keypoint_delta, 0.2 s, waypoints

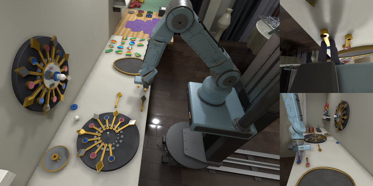R 84 698 714, 5 92 38, -99 0 14, 9. Base. Camera 1514, 4 73 68, 100 -6 0

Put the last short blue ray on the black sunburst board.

R499484498492500501509500499 B500500500
